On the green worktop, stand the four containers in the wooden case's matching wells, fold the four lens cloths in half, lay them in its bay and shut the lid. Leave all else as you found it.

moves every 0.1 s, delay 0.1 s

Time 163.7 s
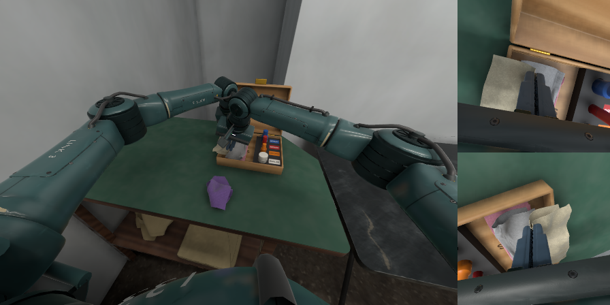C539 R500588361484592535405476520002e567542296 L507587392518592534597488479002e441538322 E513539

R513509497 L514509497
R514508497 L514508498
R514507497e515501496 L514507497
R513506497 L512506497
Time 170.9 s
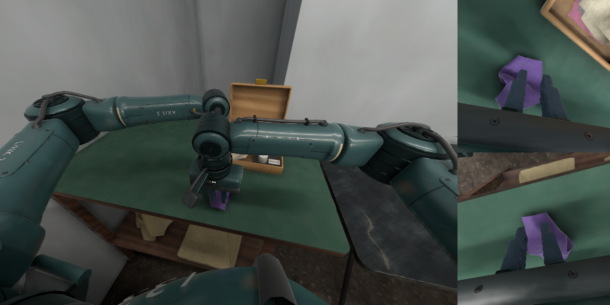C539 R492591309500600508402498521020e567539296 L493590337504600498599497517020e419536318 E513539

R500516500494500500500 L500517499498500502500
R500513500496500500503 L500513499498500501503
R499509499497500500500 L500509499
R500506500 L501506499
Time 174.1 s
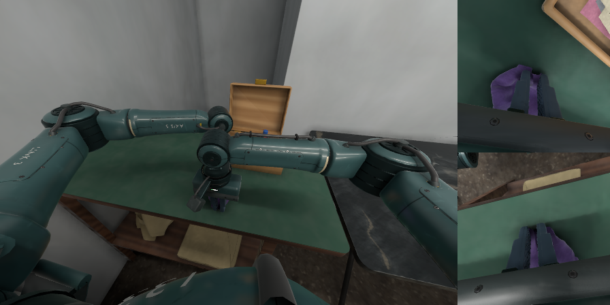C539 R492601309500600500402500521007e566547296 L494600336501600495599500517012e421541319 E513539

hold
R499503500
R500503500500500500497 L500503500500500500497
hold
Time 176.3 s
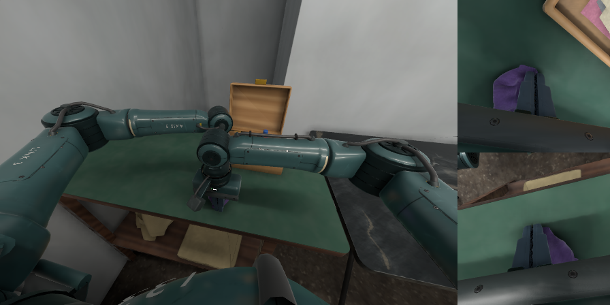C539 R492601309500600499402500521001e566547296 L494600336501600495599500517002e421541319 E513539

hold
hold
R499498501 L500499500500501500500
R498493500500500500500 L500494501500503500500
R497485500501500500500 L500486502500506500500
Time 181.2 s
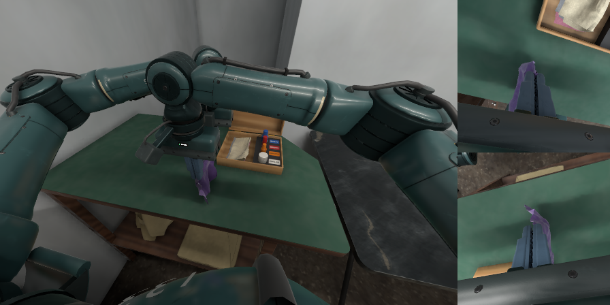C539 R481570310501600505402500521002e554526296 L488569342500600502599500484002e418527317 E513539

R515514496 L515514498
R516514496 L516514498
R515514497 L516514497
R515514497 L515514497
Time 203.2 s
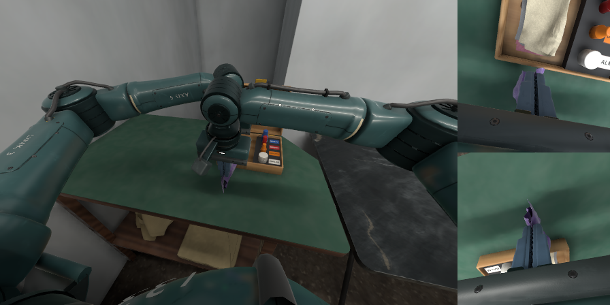C539 R495577322499598520403495522002e570530295 L502576352510598518597494478002e427532320 E513539

R480492526503500503500 L480493527503499496500
R481493528503500503500 L482494528503499496500
R484494529504500503500 L485495529504500496500
R488497531504500503500 L489497531504500496500
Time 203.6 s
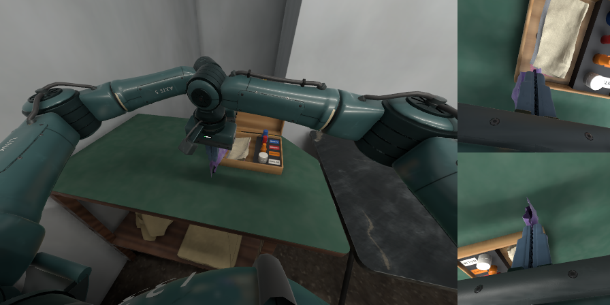C539 R487574334496597525403490521002e561529296 L494573364516596522597489479002e420533318 E513539

R493499533503500503500 L493499534504499496500
R495501534503500502500 L496501535503499497500
R497501534503500502500 L497501534503499497500
R497501531503500502500 L498500531504499497500
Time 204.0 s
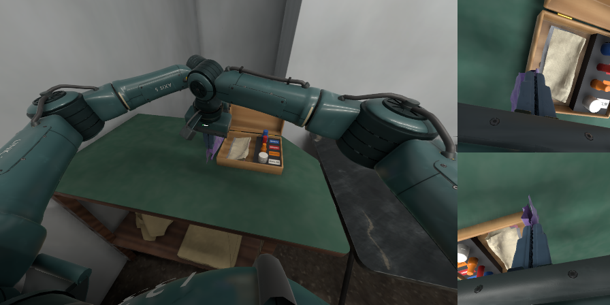C539 R483573348492595529403486521002e554530296 L491572378520594526597485479002e420534319 E513539

R498501525503500502500 L498500526
R499501517 L499501517502500499500
R500500511 L500501511502500499500
R499500505
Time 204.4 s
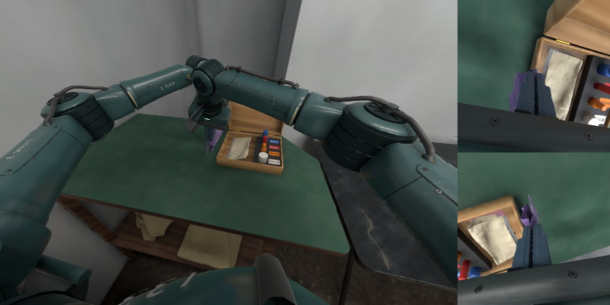C539 R483573357491594532404483521002e549531296 L490572388523593529596483479002e425535320 E513539

L500500502
hold
hold
hold
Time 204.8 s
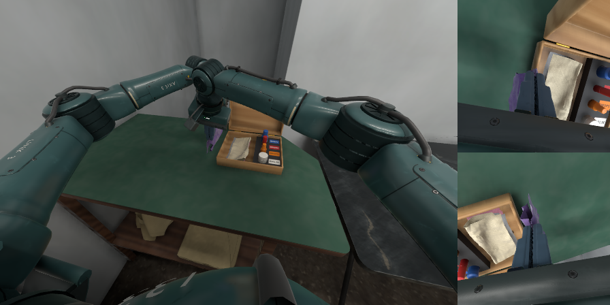C539 R483573358490594532404483521002e548531296 L490572389523593530596483479002e425535320 E513539

hold
hold
hold
R506500500 L506499500500500499500
R512499500501501500500e513496501 L513498500
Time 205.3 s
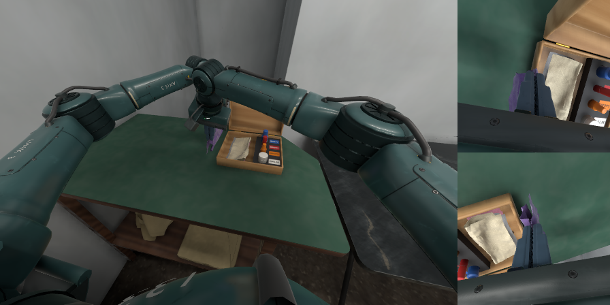C539 R483573358490594532404483521002e548531296 L490572389523593530596483479002e425535320 E513539

R520499501 L522499501501499499500
R527499502 L527499502502499498500
R530500503 L530500503
R530500502500500499500 L529500503501500498500
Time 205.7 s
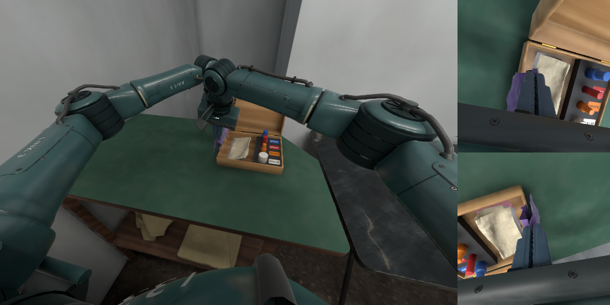C539 R491573359491594533404483521002e556531297 L499572389525592531596481479002e431535321 E513539

R529501501 L529500502501500498500
R529501501500500499500 L529501501501500498500
R529502500500500498500e525498495 L530503500500500498500
R530503498500500498500 L529504498500500498500
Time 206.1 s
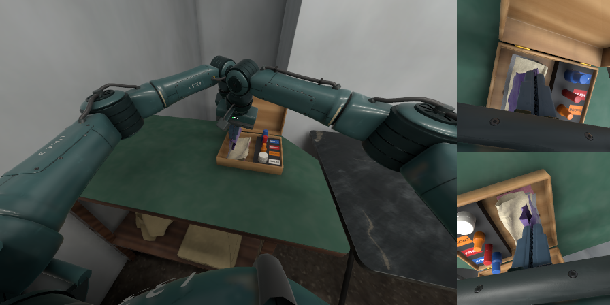C539 R504573360492594533404484521002e567532296 L511572390527591532595479479002e442535322 E513539

R529505496499500498500 L528505497500500498500
R526508496499500498500 L526507497500500498500
R520511497 L520510497
R513512498 L513512498
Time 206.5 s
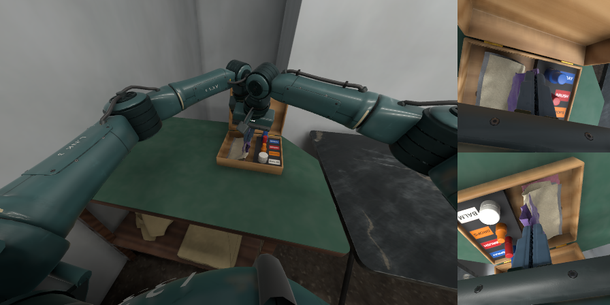C539 R516575358495594533403487521002e577532294 L524574389530590531595476479002e451536322 E513539

R507510499 L507511500500499499500
R502508499 L503508500
R498505500 L499505500
R495503501 L495503501
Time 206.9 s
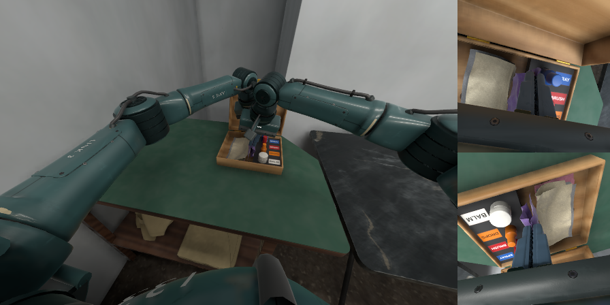C539 R519580358495594533403487521002e581535293 L527578388530590531595475480002e454538322 E513539

R491504502 L491503502
R489505502 L488505503
R488505502 L488506503
R488506503 L488506503
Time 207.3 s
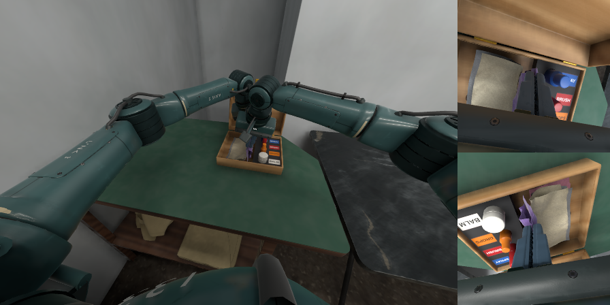C539 R516582359495594533403488521002e578535294 L524580389530590532595475480002e451539322 E513539

R488507503 L488507502
R488508502 L489508502
R489508502 L489508503
R489508502 L490508502
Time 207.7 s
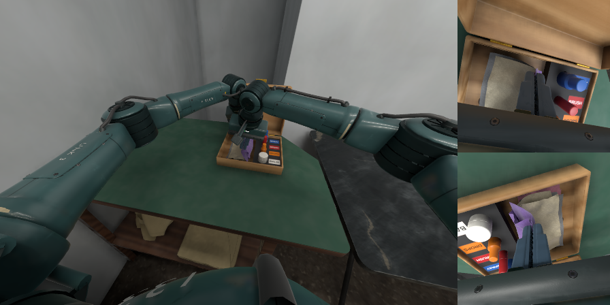C539 R511585360495594533403488521002e573537295 L519583390530590532595475480002e446541322 E513539

R489508502 L489509502
R490509502e490499502 L490509502
R490509502e490502502 L490510502
R491509502e490504502 L490510502
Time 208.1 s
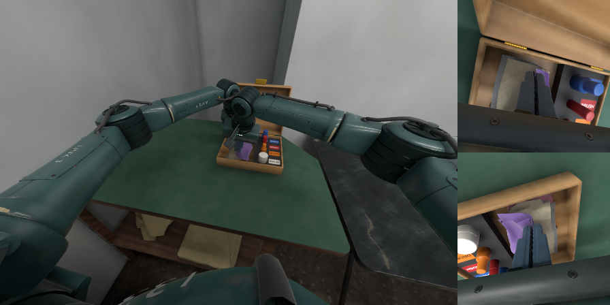C539 R506588361495594533403488521002e568538296 L514587391530590532595475480002e442543322 E513539

R491510502 L491510503
R491510502 L491511503
R492509502 L492509502
R494508501 L494507501
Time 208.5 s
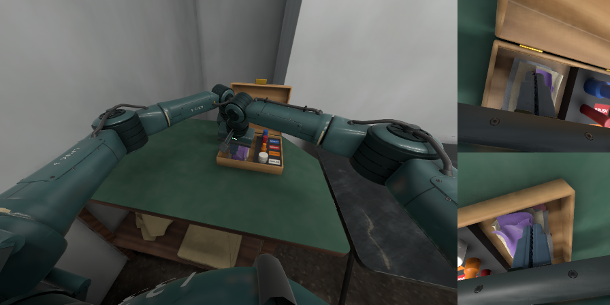C539 R502592362495594533403487521002e564540297 L510591392530590532595475480002e439545322 E513539

R496505501 L496505501
R497503500 L498503500
L499502500
hold
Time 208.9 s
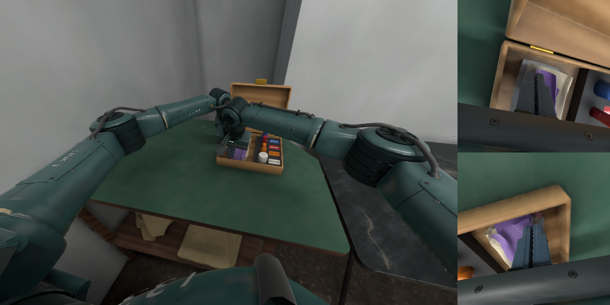C539 R500595362495594533403487521002e562542297 L508594392530590532595475480002e438546322 E513539

hold
hold
R499500501500500499510 L498499501500501500510
R497499502500500499511 L496499502500501500511
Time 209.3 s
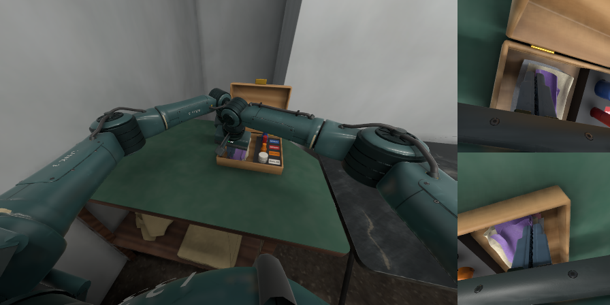C539 R500595362495594533403488521003e562542297 L508594392530590532595475480002e438546322 E513539

R496499502 L495500502
R496499501 L496500501
R496500501 L496500500
R495499501 L496499501
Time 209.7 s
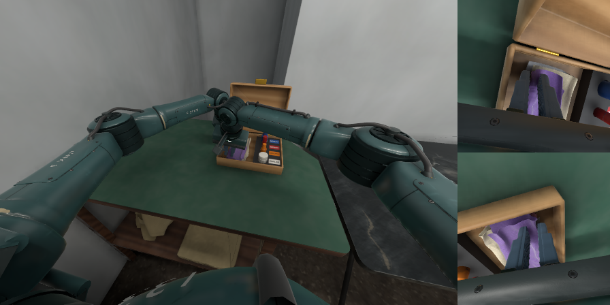C539 R499595363496594533403488521013e560541297 L506594393530590531595475479013e437546322 E513539

R496498501 L496498501
R496496501 L496496501
R497492500 L497492501
R497489500 L497488501500500501500
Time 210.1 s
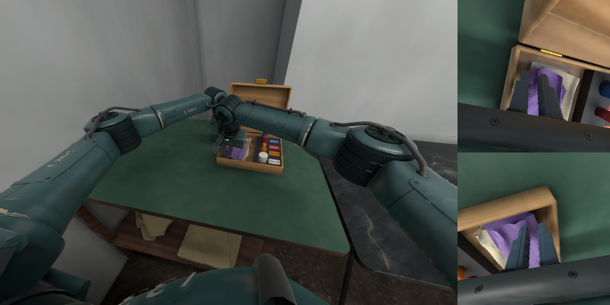C539 R497593363496594533403488521013e558541297 L504592393530590531595475479013e435546322 E513539

R498488499 L497487500
R498487498500500501503 L499487500500500502503
R497483496499500502500 L499483500499500503500
R497479494499500502504 L499478500499501504505
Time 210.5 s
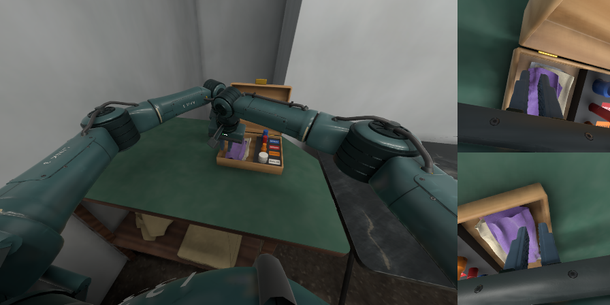C539 R496588362495594533403487521016e557539297 L504587393528591531595478479016e436543322 E513539

R495477491499500502500 L496477499499501504500
R494478490499500502500 L494479497498500505503
R491479489498500502500e498486499 L492480495498500505500
R489482487497499501504 L491481493498500504500
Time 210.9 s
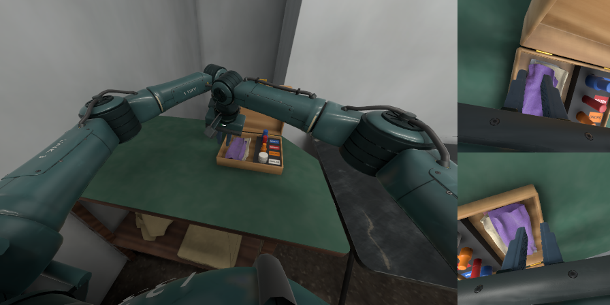C539 R494578359492595531404485521019e558535297 L502577392523593529596483479021e438537322 E513539

R489486488497499500500 L490485493498500503500
R490489490 L491489493498501503503e494489498
R493492493499500501500 L494493495
R495495495499500501500 L496495497499500501500
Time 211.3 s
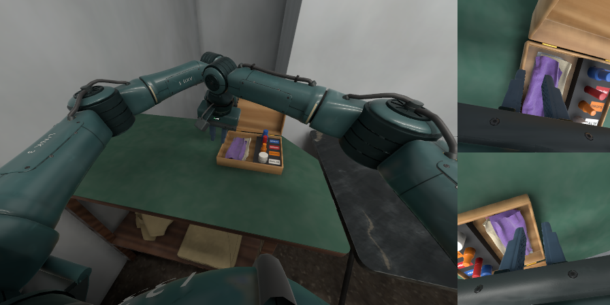C539 R489572354491596528403485521023e556530296 L498571389519595527597487478024e436533322 E513539

R498498498
hold
L500500500
hold
R501500499500500500504 L500500500500500500503
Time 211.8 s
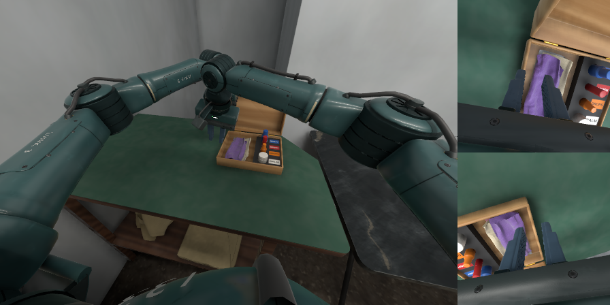C539 R488571353490596527404484521023e555530296 L497570389518595526597487478024e436532322 E513539

R507499494 L502499499501500501500
R514497488499500500509 L505498498
R524494480 L508497497502501502500
R531493473499499499507 L509497496502501502507
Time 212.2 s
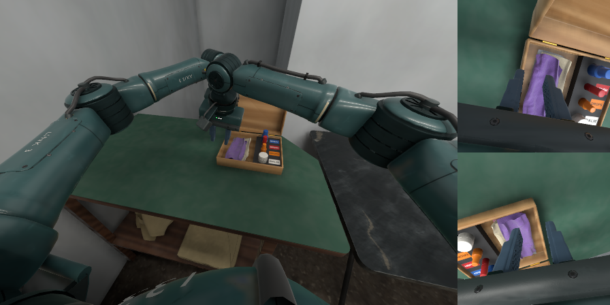C539 R492571349491596526404485521033e560530296 L498570388517595527597489478027e436531322 E513539

R535492470498499499500 L511495495503501502500
R534492470498500500506 L512495495503501503505
R535492469498500500500e541495487 L514495495504502503500
R536493470498500499506 L514494495504502503505
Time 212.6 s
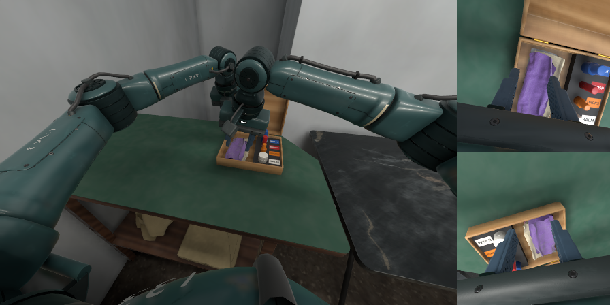C539 R507567337491596525403485521046e577529293 L503568386514594531597494476040e439530322 E513539

R536494471497500499500 L514494495503501502500
R537495472497500499504 L514495495503501502500
R539496474497500498500 L514495495503502501500
R541496475496499497505 L514495495503502501505
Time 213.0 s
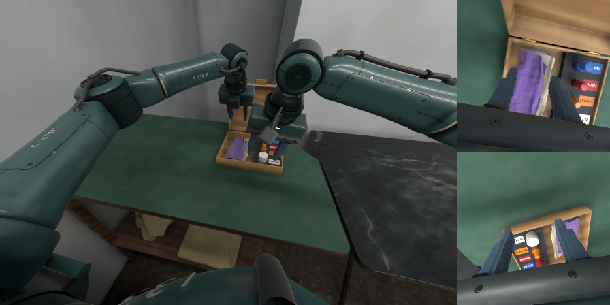C539 R523565324492597522403487521057e594528286 L510565384511593535596498474045e443528321 E513539

R541497476496499497500 L515495495503501500500
R541497476496500498505 L516495495503501500503
R541497476496500498500e530499472 L515495496503501500500
R541497476496500497504 L515495496503501500500
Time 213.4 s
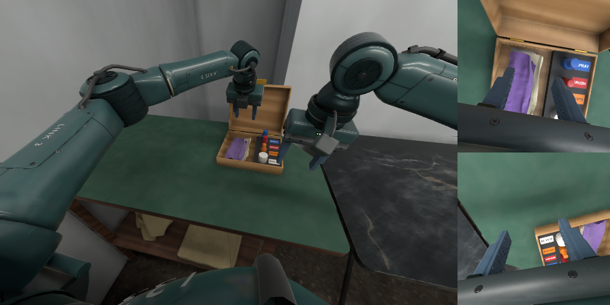C539 R541563314495598517403491521067e608530276 L516563382512591539596500472053e446526321 E513539

R541497477497500497500 L514496496503502499500
R541497477497500498505 L513496497502502499504
R541497476496500498500 L512497497502501499500
R540498477496500497503 L511497497
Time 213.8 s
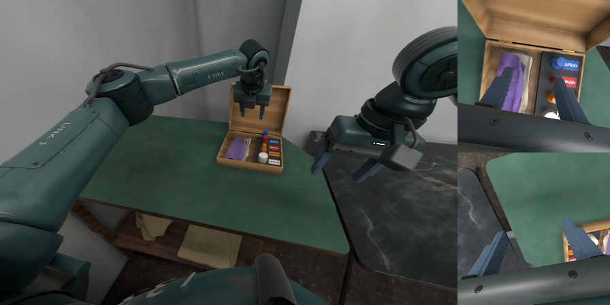C539 R558562304498599513402496521076e620530262 L522562380513590542595500470057e449526321 E513539

R535498480497500497500 L508498498501501500500
R528498484498500498500 L506498499501501500500
R520498488498500499500 L505498499
R513499493 L504498499501500499500
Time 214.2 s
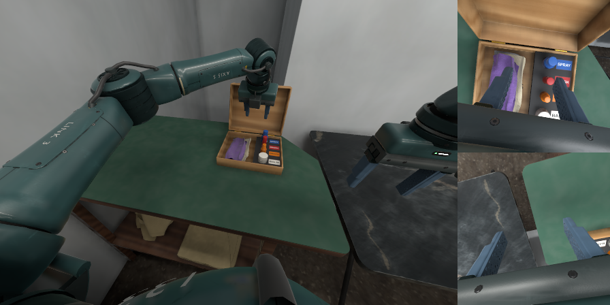C539 R572561296501600509402499521079e627532249 L525561380514589544595500469057e452525321 E513539

R506500497499500499500
L500500500
hold
hold
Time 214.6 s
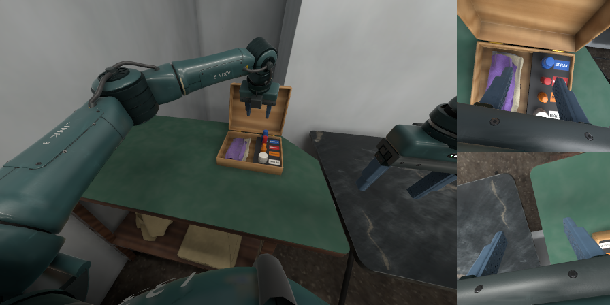C539 R575561294502600508402500521079e629533246 L526560379515588545595500469057e452525320 E513539

L500494501503500500500
L500486503507499499503
L501476505511498497500
L501469507514498495500
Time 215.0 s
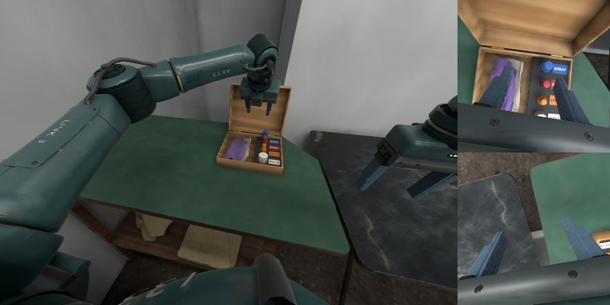C539 R575561294502600508402501521079e628533246 L526556380515585551595501470060e451524320 E513539

L501466509516498495500
L501468510516498495500
L503472513516498495500
L503476516516498496500
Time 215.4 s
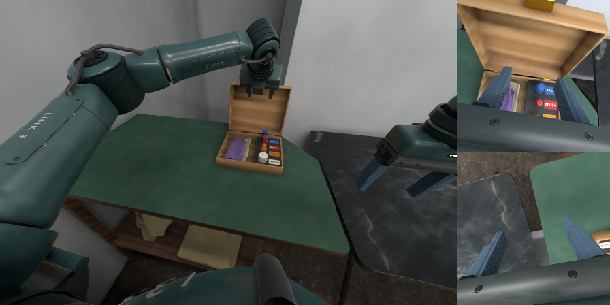C539 R575561294502600508402500521079e628533246 L527542384519569569596500473060e447519319 E513539

L504481520515498496500
L504485523515498496500
L503489521514499496500
L503491517512499497500
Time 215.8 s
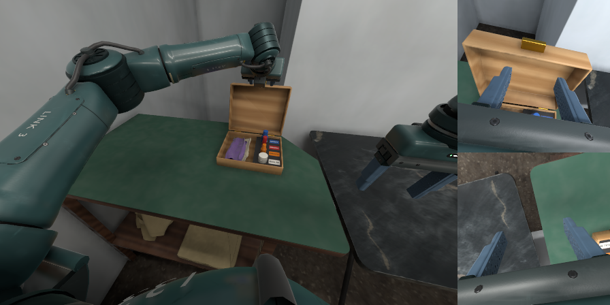C539 R575561294502600508402500521079e628533246 L528535393521551584597500476060e448518319 E513539

L502494512508499498500
L502496507505500499500
L501498504
L500500501501500500500
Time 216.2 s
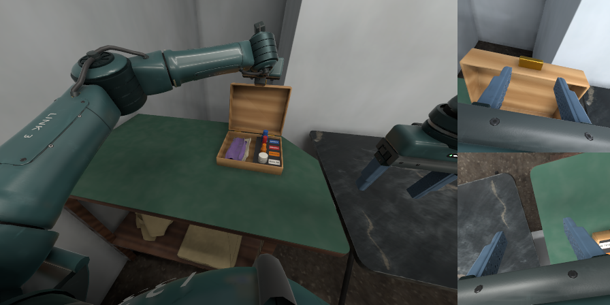C539 R575561294502600508402501521079e628533246 L529532397521541589597500476060e449519319 E513539

hold
hold
L500501504
L501503508
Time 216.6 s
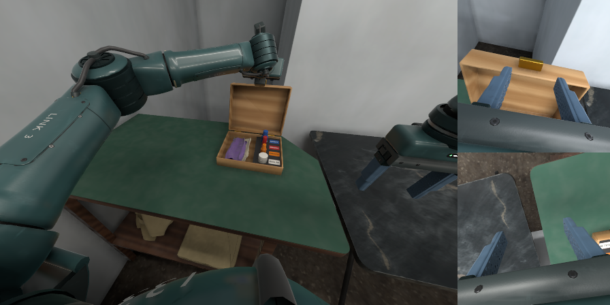C539 R575561294502600508402501521079e628533246 L529532398521541589597501477060e449519319 E513539

L502506512500499500500
L502507515
L502507516500499500500
L503507517
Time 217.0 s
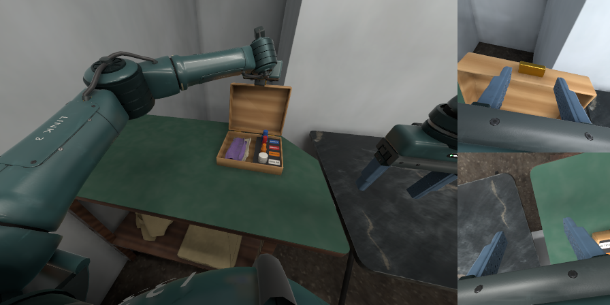C539 R575561294502600508402501521079e628533246 L530534403520541589597501478060e452521320 E513539

L503508517
L503508516500500499500
L503507513
L502506510
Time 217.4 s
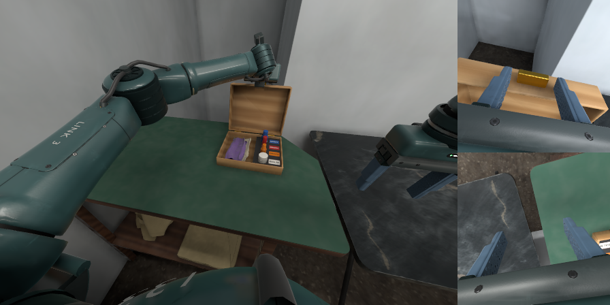C539 R575561294502600508402501521079e628533246 L531538410520541589598500478060e458524320 E513539

L502504507
L501503505
hold
hold
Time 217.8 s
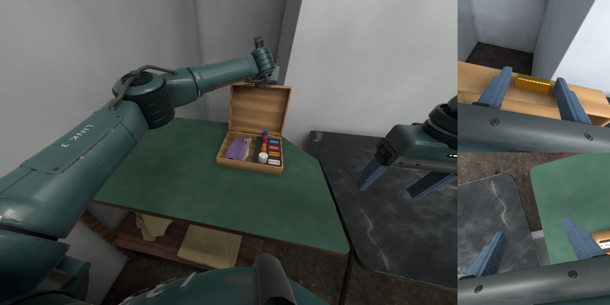C539 R575561294502600508402501521079e628533246 L532540413520541589598500478060e461526319 E513539

L500500500
hold
L500500500500500500497
L500500500500500500497
L500500500500500500497
L500500500500500500497
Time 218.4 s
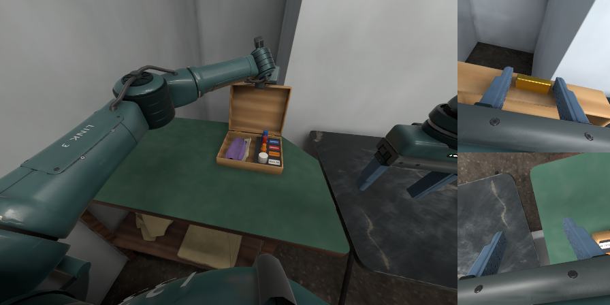C539 R575561294502600508402500521079e628533246 L532540413520541589598500478056e461526319 E513539

hold
L500500500500500500497
hold
L500500500500500500497
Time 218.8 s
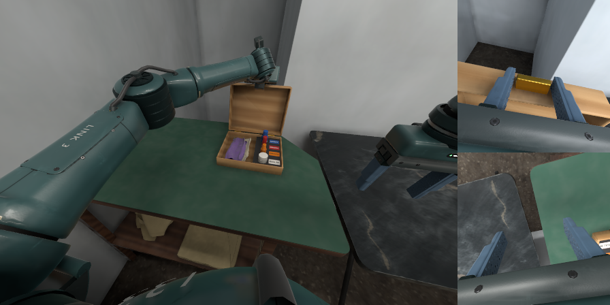C539 R575561294502600508402500521079e628533246 L532540413520541589598500478051e461526319 E513539

hold
L500500500500500500497
hold
L500500500500500500497
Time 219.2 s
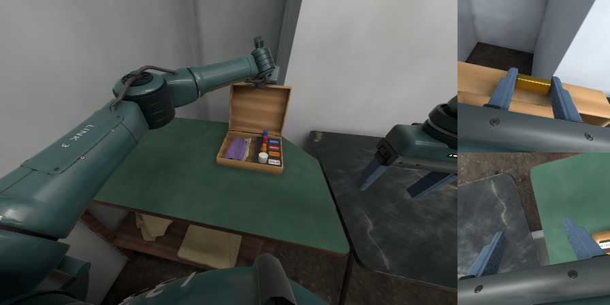C539 R575561294502600508402500521079e628533246 L532540413520541589598500478044e461526319 E513539

hold
L500500500500500500497
L500500500500500500497
L500500500500500500497
L500500500500500500497
L500500500500500500497
L500500500500500500497
L500500499500500500497
L500499497500500501497
L500498494499500501500
L500497491
L499497487499500501500
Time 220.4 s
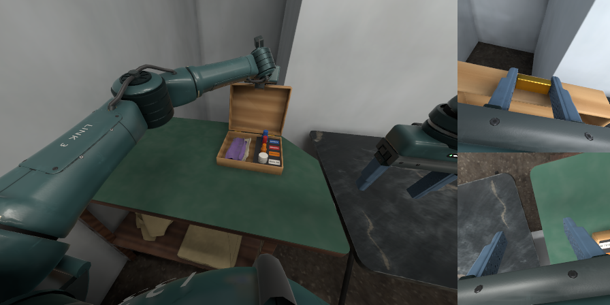C539 R575561294502600508402501521079e628533246 L531539412520541589598500479044e460526319 E513539

L498496483499500501500
L497496481498500501500
L497497479
L497497478498501501500
